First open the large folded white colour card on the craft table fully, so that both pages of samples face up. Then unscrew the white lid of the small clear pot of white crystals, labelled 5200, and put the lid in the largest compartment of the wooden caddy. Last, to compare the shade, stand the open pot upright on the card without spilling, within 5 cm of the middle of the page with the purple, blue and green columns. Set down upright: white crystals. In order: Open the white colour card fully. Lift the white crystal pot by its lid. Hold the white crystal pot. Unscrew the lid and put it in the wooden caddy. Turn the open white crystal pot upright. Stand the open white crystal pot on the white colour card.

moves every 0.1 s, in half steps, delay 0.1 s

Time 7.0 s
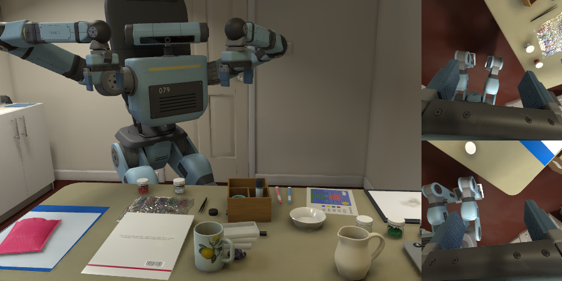C515 R411535561500600500420500441094e317488594 L523536571500600500420500441094e571505658

hold
Re498512494
Re495528484
Re494538477
R496504498498498501500e492536481
R482516497494492505500e486530496
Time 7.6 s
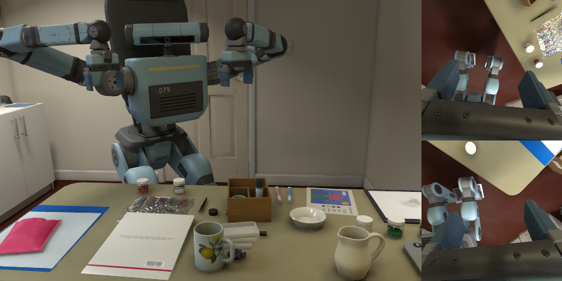C515 R411535561500600500420500440094e316493591 L523536571500600500420500441094e571505658

R468528492488486507500e477540503
R461536490486482508500e471556502
R460538488485480510500e470574498
R457538488485480510500e470608491
R464534490485484510500e482608487
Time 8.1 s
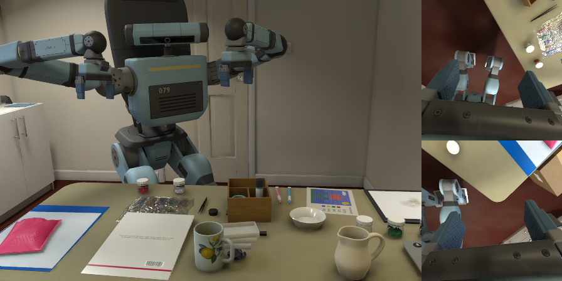C515 R402543559494599487430486430094e310508590 L523536571500600500420500441094e571505658

R473528491486486508500e484554505
R477522493491488507500e482482532
R476520496491488507500e479454545
R476522496491488507500
R475522492491490505500
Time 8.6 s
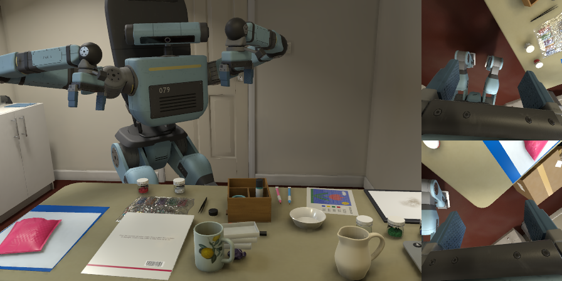C515 R394551557489596475442474423094e304517595 L523536571500600500420500440094e571505658

R475522492491490505500
R489528483488486507500
R519544459483480511500
R543550445485480510500e528598416
R557538449489486506500
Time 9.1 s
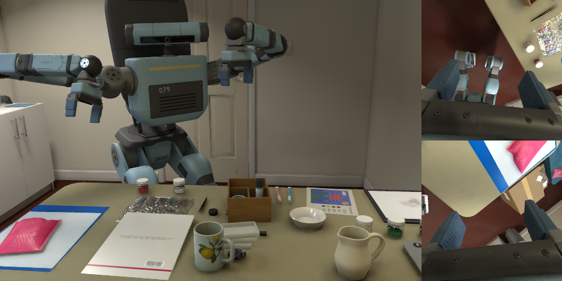C515 R394560550486592462456460420094e303513598 L523535572500600500420500440094e571505658

R563522457
R567518459496496501500e581658412
R585524450495494504500e599622416
R602528439494492505500e613580417
R608530437492492503500e608546430
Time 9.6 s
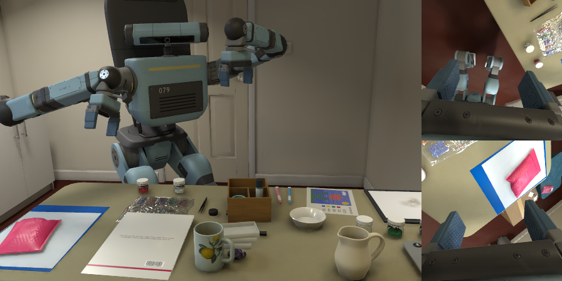C515 R414567536487589457463455419094e322553572 L523536571500600500420500440094e571505658

R605528436492494503500e601524440
R605528436492492503500e600522449
R607530435492492503500e603524456
R604532435492492503500
R603532436492492503500
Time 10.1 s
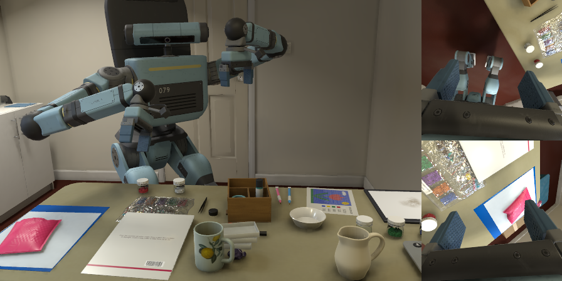C515 R443576518486586450471448419094e351563556 L523536571500600500420500440094e571505658

R596536441491492502500
R589538445491490502500
R584544448492490503500
R578546450492490503500
R571542454492490503500
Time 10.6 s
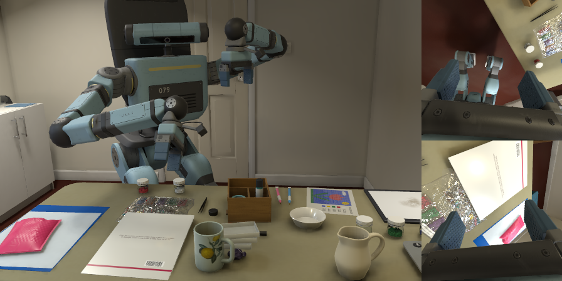C515 R469586502487581443480442421094e377568550 L523536571500600500420500440094e571505658

R560536460491492502500
R546528471493494501500e540500499
R531520481496494501500
R513510490
hold
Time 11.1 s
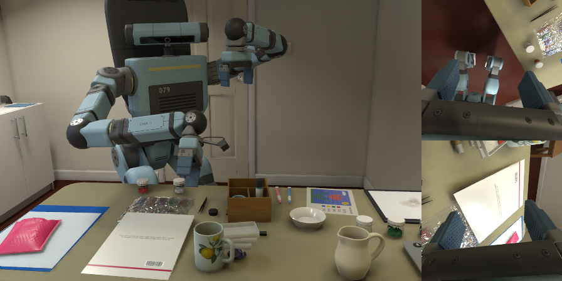C515 R482594494489578438487437423094e391570550 L523536571500600500420500440094e571505658

hold
hold
R500502500
R503512500491500502500
R504522502481500502500
R505532506473500504500
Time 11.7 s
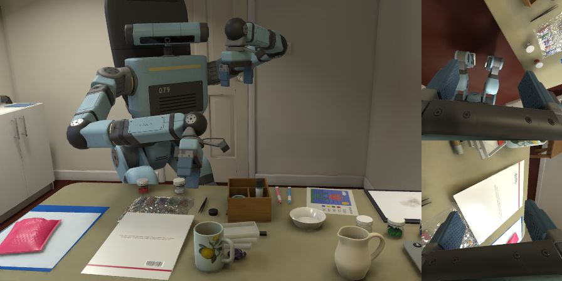C515 R482595494489576436487435425094e391570550 L523536571500600500420500440094e571505658

R506540508465500505500
R506544508462500507500
R506540508464500506500
R506536508470500504500
R506528508475500504500
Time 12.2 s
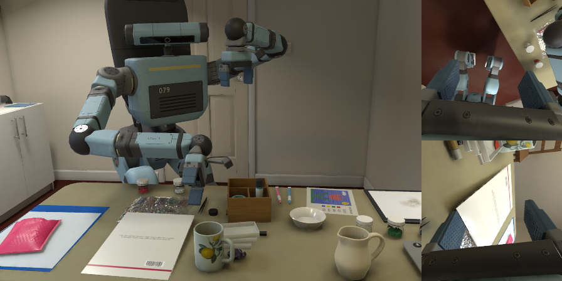C515 R484606496485551416491414449094e392576552 L523536571500600500420500440094e571505658

R504520505481500505500
R501516504487500503500
R500508503493500501500
hold
hold
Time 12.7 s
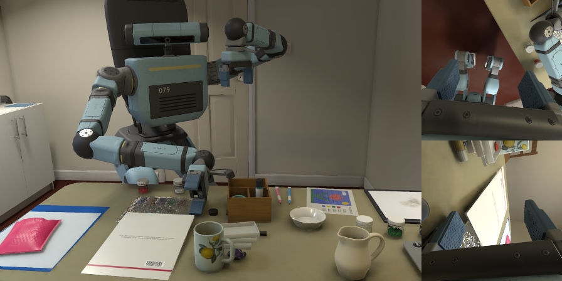C515 R485611497484537408494407464094e394580553 L523536571500600500420500440094e571505658

R498502494
R496502488500502500500
R497502490
R499500493
R498500494
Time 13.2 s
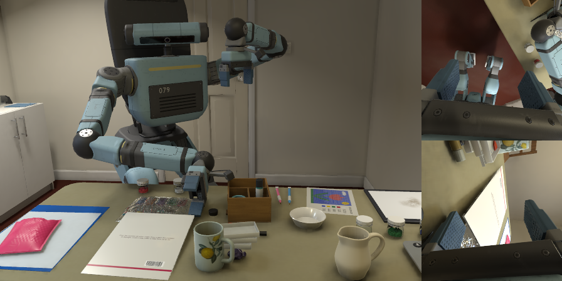C515 R484611495483536408493407464094e394580553 L523536571500600500420500440094e571505658

R498500494
R499500496
R499500496
R500500497
hold
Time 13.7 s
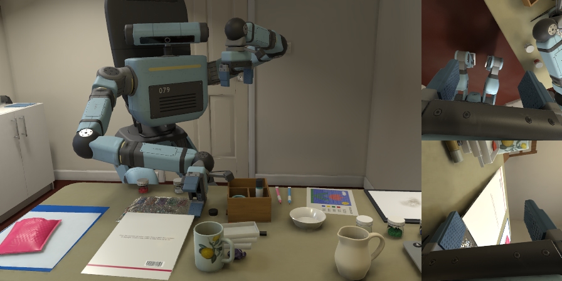C515 R484611494483537408493407464094e394579553 L523536571500600500420500440094e571505658

hold
hold
R500500503
R501500504
R500502503
R501504502
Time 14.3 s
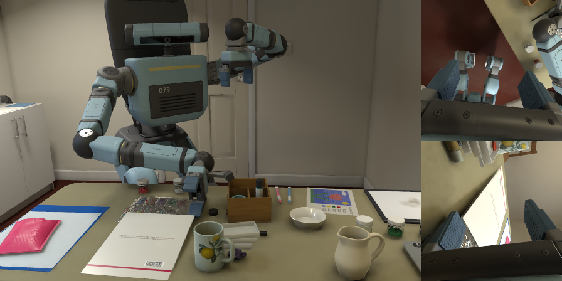C515 R484611494483536408493407464094e394580553 L523536571500600500420500440094e571505658

R502504499
R500502497
R499500496
hold
R499500498
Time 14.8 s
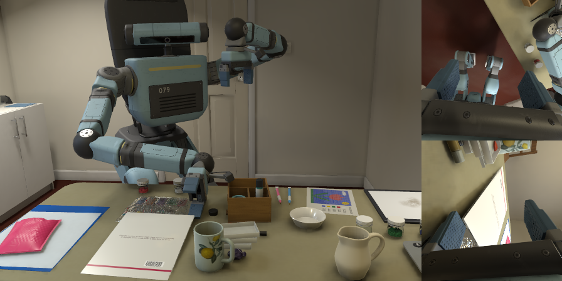C515 R484612494483536408493407464094e394580553 L523536571500600500420500440094e571505658

R499500498
hold
hold
R501498502
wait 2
R500498500
hold
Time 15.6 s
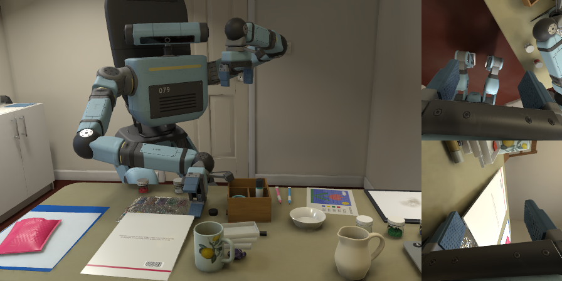C515 R484612494483537408493407464094e394580553 L523536571500600500420500440094e571505658

R499498498
hold
R500498497
R500496497
R499496498e499490496
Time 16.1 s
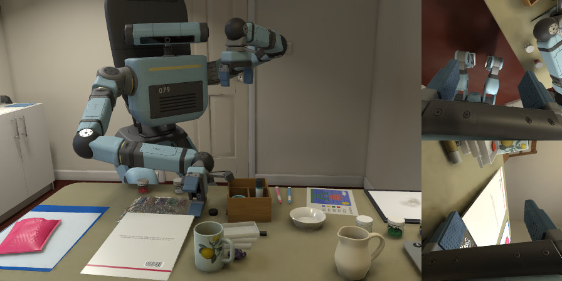C515 R484611493483537408493407464094e394579553 L523536571500600500420500440094e571505658

R499496498
R500496497
R500496497
R499494496
R498492497
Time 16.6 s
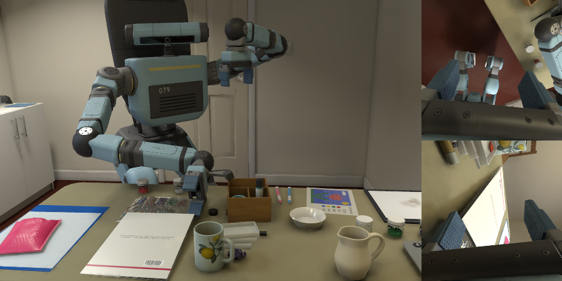C515 R484610493483537408493407464094e394578553 L523536571500600500420500440094e571505658

R499492498
hold
hold
hold
R496490501492502493500
R491478502484506487500
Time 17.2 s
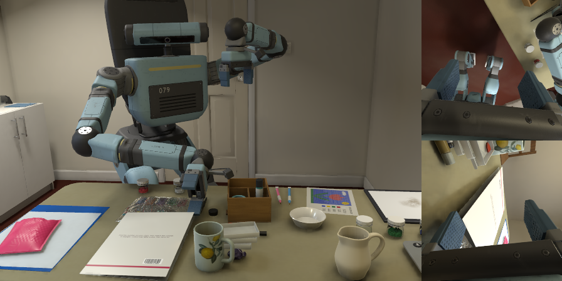C515 R484609492483537408493407464094e394577552 L523536571500600500420500440094e571505658

R487468506477508480500
R483458508470508475500
R478454507470506475500
R475450507470504475500
R464442506475506469500e462490497
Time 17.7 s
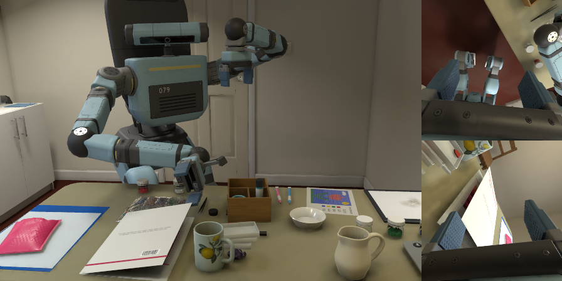C515 R480599494483518403473405487094e389578553 L523536571500600500420500440094e571505658

R454434503479506461500e452486497
R438430499484506454500e439486500
R428432496490504449485e428490506
R421440497495506443500e423490510
R416452498501508440461e422488514
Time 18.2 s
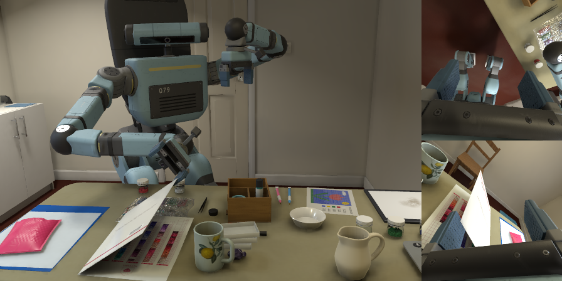C515 R465581494482507402438422505094e374575553 L523536571500600500420500440094e571505658

R415462499507508438500e420490518
R414472502512510434461e421492522
R415480506513514436500e428492525
R416486511514516438489e426490529
R418496512511520437500e425488531
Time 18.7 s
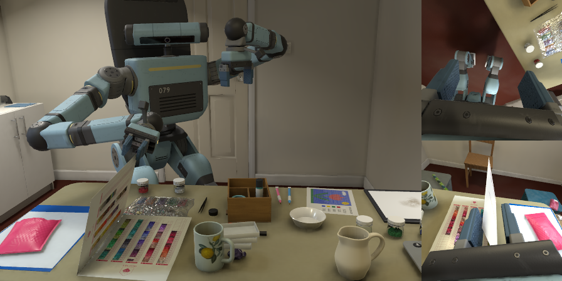C515 R441571495483525405405471510031e352572559 L523536571500600500420500440094e571505658

R416502513510522438516
R413512513508524440500
R408522512505526442540
R408534510503524446540
R412546509501524450540
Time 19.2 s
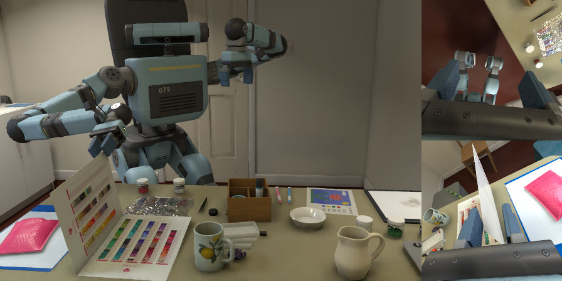C515 R417573499484543411409528530044e330566570 L523536571500600500420500440094e571505658

R417556508499524454500
R424564507501524456531
R432572508499524457500
R441574509495524458500
R453570509494522464500
